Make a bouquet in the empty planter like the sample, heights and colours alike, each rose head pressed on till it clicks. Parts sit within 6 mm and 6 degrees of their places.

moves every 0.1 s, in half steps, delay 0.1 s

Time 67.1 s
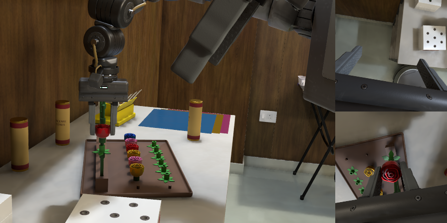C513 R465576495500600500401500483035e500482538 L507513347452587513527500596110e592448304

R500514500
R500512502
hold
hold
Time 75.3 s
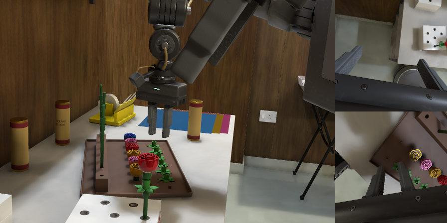C513 R499577503499600500412500548026e509480556 L506513347452587513527500596110e592448304

R504540609
R505542605500502500500
R505544605e567550588
R505546603
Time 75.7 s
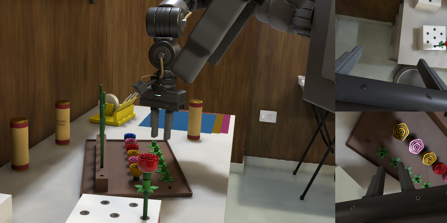C513 R500586524500600499413500549026e521489575 L506513347452587513527500596110e592448304

R504548596
R504546576502502500500
R502542553e531534528
R499538526
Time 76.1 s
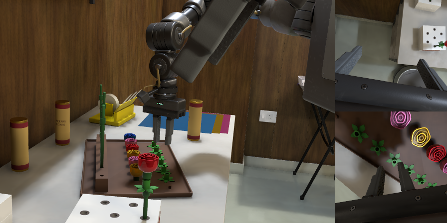C513 R501596541500600500413500550026e531497584 L507512347452587513527500596110e592448304

R500534508
R500520500
R500508498
hold
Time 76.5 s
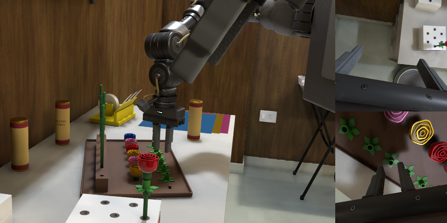C513 R501600542500600500413500550026e531500584 L506513347452587513527500596110e592448304

hold
R500522500
R502542500
R502548500
R500534500
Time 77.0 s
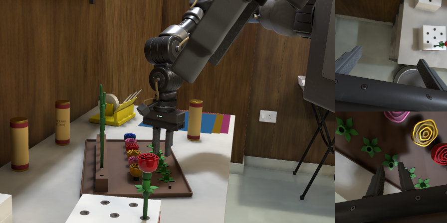C513 R501606542500600500413500550026e530503583 L507513347452587513527500596110e592448304

R500518500
hold
hold
R500500500500500500484
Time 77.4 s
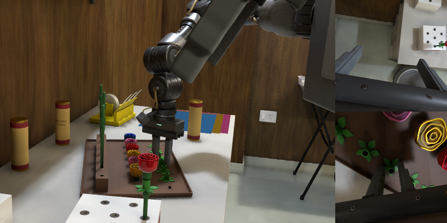C513 R501609542500600500413500550026e529504582 L507513347452587513527500596110e592448304

R500500500
hold
hold
R500496500
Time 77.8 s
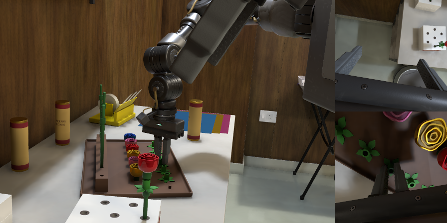C513 R501609542500600500413500550013e529504582 L506513347452587513527500596110e592448304

R498478500500500500497
R492454499500502500497
R472428495500502500497
R453414491500504500497
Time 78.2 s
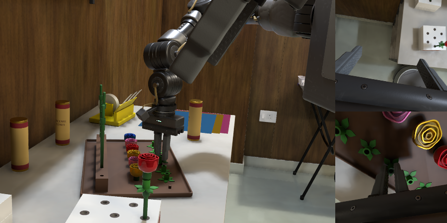C513 R500603542500600500414500550013e530500583 L506513347452587513527500596110e592448304

R437406488500506500497
R429408487500506500497e473450472
R423408486500506500497
R421410487500506498497
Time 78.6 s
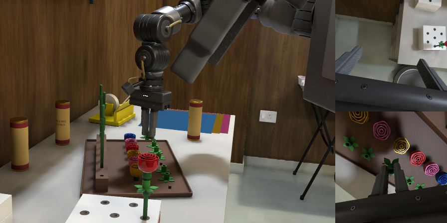C513 R487584540499600500415500553013e525491579 L506513347452587513526500596110e592448304

R419412487500504498497e462442452
R419418487500504500497e462436444
R419424485502504500497
R425436486502506500497e465450438
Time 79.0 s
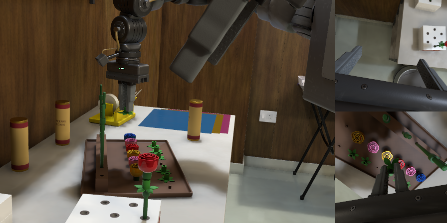C513 R473569538500600499417501556013e520482572 L506512347452587513527500596110e592448304

R437458488500504500497e469464445
R454484494500502502497e477482461
R476512498500502500497
R492526500502500500497
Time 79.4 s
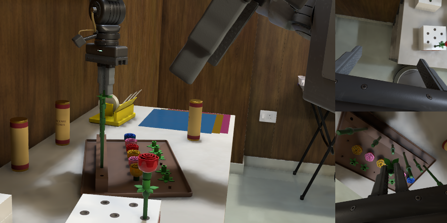C513 R459560535500600500419500558013e512475560 L506513347452587513526500596110e592448304

R500524502500500500497
R502510500500500502497
R500500500500500502497
R502498500500500500497
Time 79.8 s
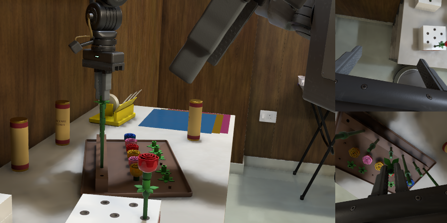C513 R459564535500600500419500558013e512477560 L506513347452587513527500596110e592448304

R500500500500500500497
R500512500500500500497
R500532500500500500497
R502546500500500500497
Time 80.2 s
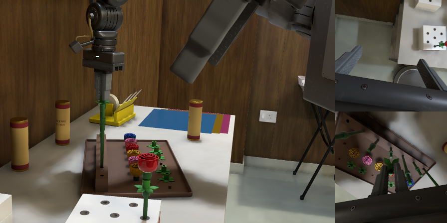C513 R459565535500600500419500558013e511478560 L507513347452587513527500596110e592448304

R500548502500500500497
R500540500500500500497
R500530500500500500497
R500520500500500500497
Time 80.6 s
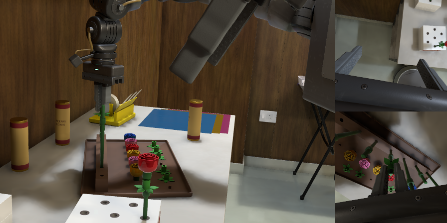C513 R459574535500600500419500558013e510483560 L506513347452587513527500596110e592448304

R502514500500500500497
R502512500500500500497
R500510500500500502497
R500512500500500502497
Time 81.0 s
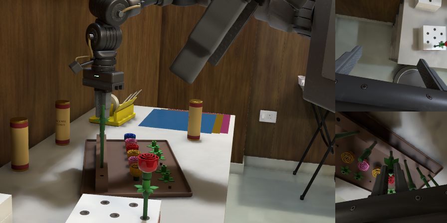C513 R459577535500600500419500558013e510485560 L506513347452587513527500596110e592448304

R500518500500500500497
R500522500500500500497
R500526500500500500497
R502526500500500500497
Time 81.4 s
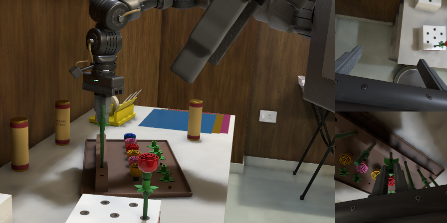C513 R459581535500600500419500558013e509487560 L506513347452587513527500596110e592448304

R502522500500500500497
R500514500500500500497
R500508500500500500497e500514502
R500504500500500500511e501514504
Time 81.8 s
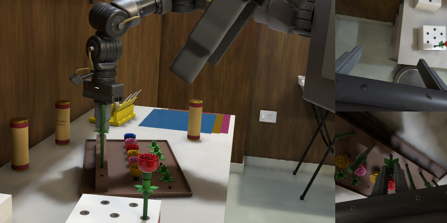C513 R459585535500600500419500558013e509489560 L506513347452587513527500596110e592448304

hold
hold
hold
R500500500
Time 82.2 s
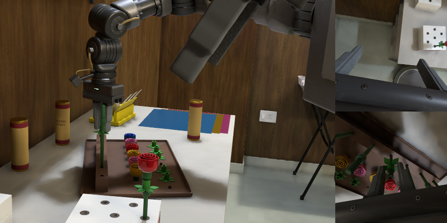C513 R459585536500600500419500558024e509491560 L506513347452587513527500596110e592448304

hold
hold
R500476500
R500452500
R503436496
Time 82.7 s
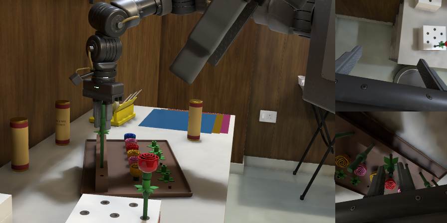C513 R459581536500600500419500558024e510488561 L506513347452587513527500596110e592448304

R512438490
R531440473500498500500
R553448455500498500526
R571466438500496500500e515466509
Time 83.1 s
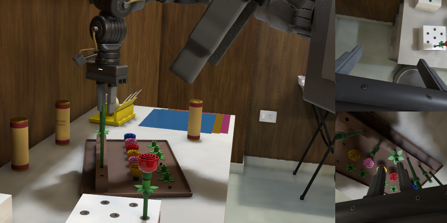C513 R465569530499600500418500558024e513482563 L506513347452587513527500596110e592448304

R580490432e506474499
R580522432500498498500e497492493
R570550440500498498500
R554578453500496498500
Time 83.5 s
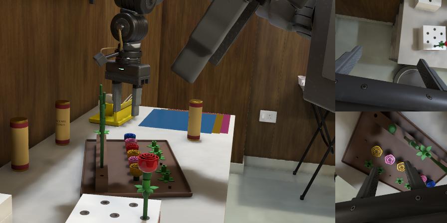C513 R480572517499600501417499556050e513480562 L507513347452587513527500596110e592448304

R539594467
R524600480498498500500
R514592488498498500500
R505572497
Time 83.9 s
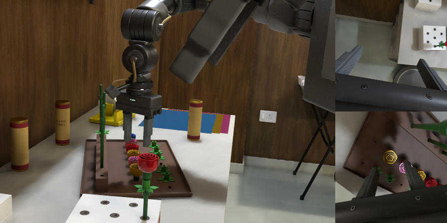C513 R485591512500600500416500555050e508491559 L506513347452587513527500596110e592448304

R502548498
R500524500
hold
hold
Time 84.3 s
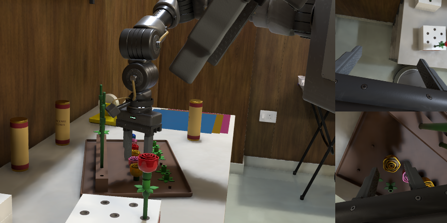C513 R485597512500600500416500554050e507496558 L506513347452587513527500596110e592448304

hold
R502512500500494500500
R502524500500488500500
R502534502500490500500
R500534502500494500500
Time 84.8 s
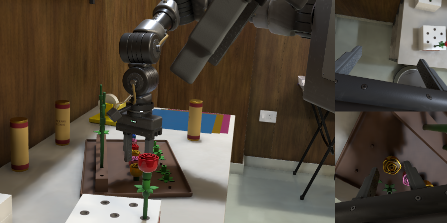C513 R486600512500600500413500550050e507497558 L507513347452587513527500596110e592448304

R500530500500496500500
R500520500
R500512500
hold
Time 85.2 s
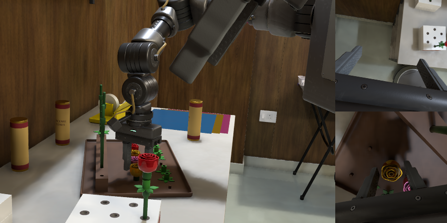C513 R485606512500600500412500548050e506501557 L506513347452587513527500596110e592448304

hold
R500498500500500500460
R500498500500500500460
R500500500500500500460
R500500500500500500460
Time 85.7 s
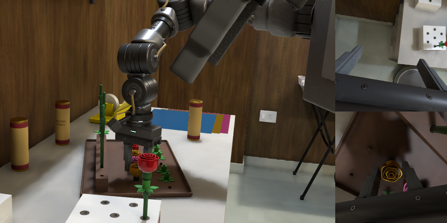C513 R485606512500600500412500548036e506501557 L506513347452587513527500596110e592448304

R500500500500500500490
R500500500500500500490
R500496500500500500490
R500476500500498500500
R500450500500494500500
R495420503500486500500
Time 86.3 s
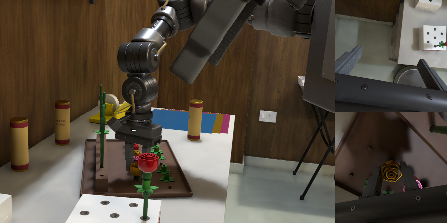C513 R485603512500600500412500547035e507498558 L506513347452587513527500596110e592448304

R490402508500480500500
R483394517500476500500
R473398523500474500500
R462402531500474498500e519438510
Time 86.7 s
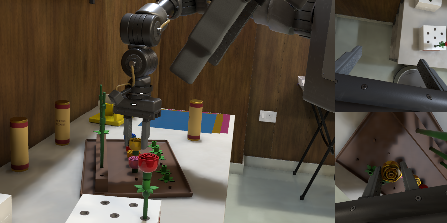C513 R483584514499600500406500534035e511486562 L507513347452587513527500596110e592448304

R452410540500474498500
R442420548500476500500
R437432555502476500500
R432450559502476500500
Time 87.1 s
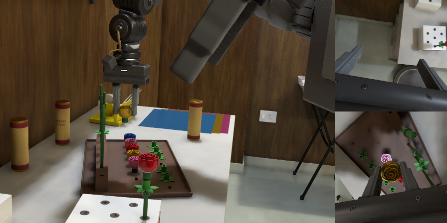C513 R473566523500600499401500517035e514477563 L507513347452587513527500596110e592448304

R430470558502476500500
R442496548500480500500
R459516533500486500500
R481530517502492502500
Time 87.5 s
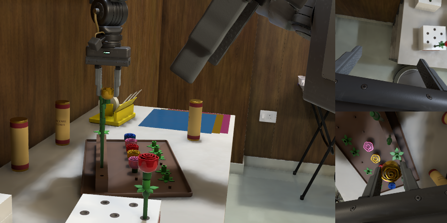C513 R461561534501600499400501502035e512476560 L506513347452587513527500596110e592448304

R493530507502496502500
R500520502
R502508500
hold
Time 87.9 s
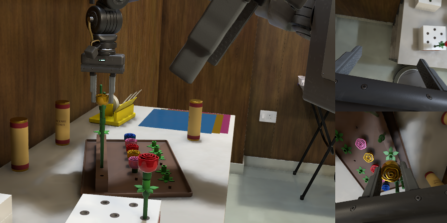C513 R459566535500600500400500499035e512478560 L506513347452587513527500596110e592448304

hold
hold
R500502500
R500506500
R500510500
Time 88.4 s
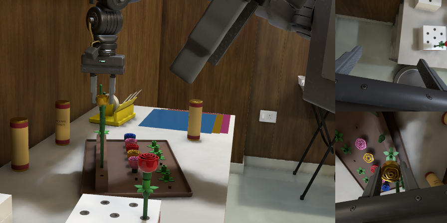C513 R459567535500600500400500499035e511479560 L506513347452587513527500596110e592448304

R500510500
R500510500
R500510500
R502510500
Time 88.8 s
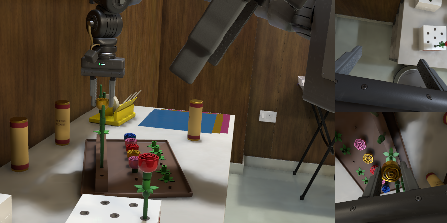C513 R459569535500600500400500499035e511480560 L506513347452587513527500596110e592448304

R502510500
R500510500
R500510500
R500510500
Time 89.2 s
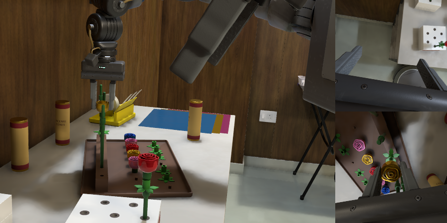C513 R459571535500600500400500499035e511481560 L506513347452587513527500596110e592448304

R502510502
R502510502
R500510500
R500512500
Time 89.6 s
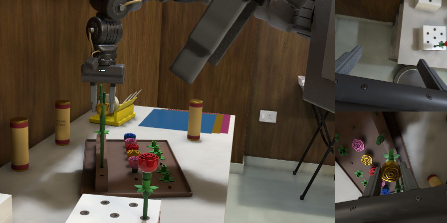C513 R459573535500600500400500499035e511482560 L506513347452587513527500596110e592448304

R500510500
R500510500
R498510500
R498510500
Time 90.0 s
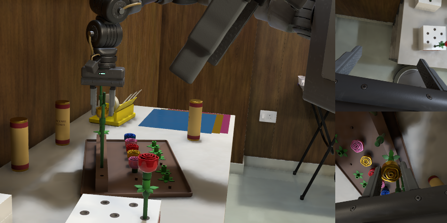C513 R459575535500600500400500499035e510483560 L506513347452587513527500596110e592448304

R498510502
R500512502
R500514502
R500514500
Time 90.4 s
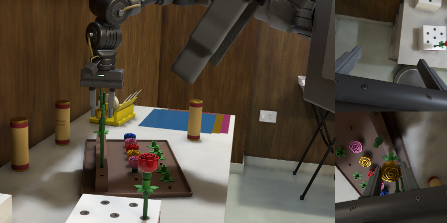C513 R459576535500600500400500499035e510484560 L507513347452587513527500596110e592448304

R500512500
R500512500
hold
hold
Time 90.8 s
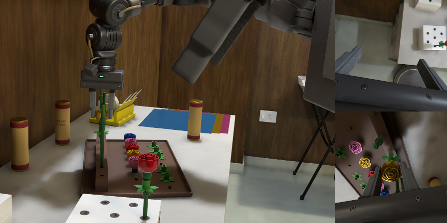C513 R459577535500600500400500499035e510484560 L507513347452587513527500596110e592448304

hold
R501486504
R501460504e508470501
R502432500
R509420496500502500500
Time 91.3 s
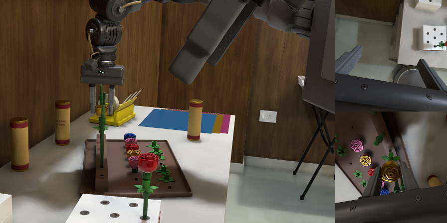C513 R459570536500600500400500499035e511480560 L506513347452587513527500596110e592448304

R530418483500506500500
R551428467500510500500
R564440449500512500500e524454511
R571452434500512498500e518452499
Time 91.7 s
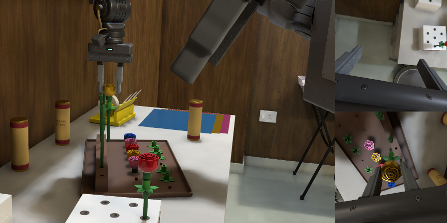C513 R467555530499600500400499505035e516471563 L507513347452587513527500596110e592448304

R572460418500512498500e508458487
R570466409500512498500e500460476
R563472404498512498500e495456460
R560476399498512498500e487460451
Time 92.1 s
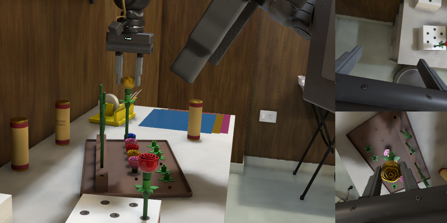C513 R480548512499600500401499514035e517462559 L507513347452587513526500596110e592448304

R554482396498514498500e479470439
R546486393500514500500
R541492390500512500500
R535494387498512500500
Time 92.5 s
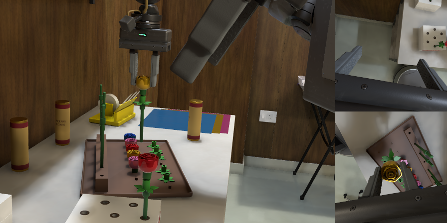C513 R490545491499600501403499523035e512457545 L507513347452587513526500596110e592448304

R528498385498512500500
R521502386498512500500e474490400
R513506385500512500500
R505510387500512500500
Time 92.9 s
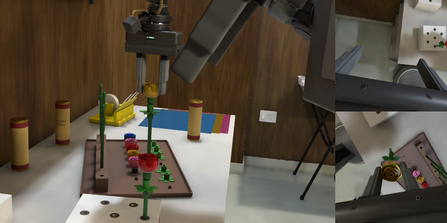C513 R494545468500600501405500531035e506455525 L506513347452587513526500596110e592448304

R494518389498512500500
R487526398498512500500
R484536424498510500500
R483540452500508502500
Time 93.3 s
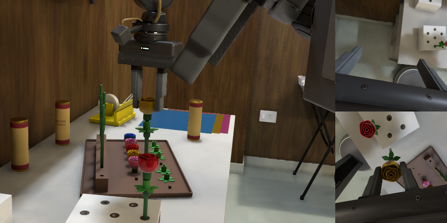C513 R492550448501600500408501539035e502460505 L506513347452587513526500596110e592448304

R488540477500504502500
R495534495
R500522502
hold
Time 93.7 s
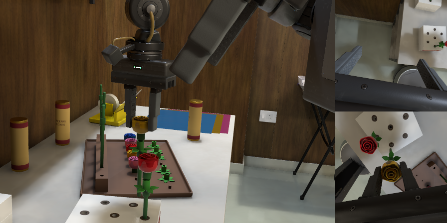C513 R490557445500600500408500540035e500465501 L506513347452587513527500596110e592448304

hold
hold
R498500498
R495502495
R493504495
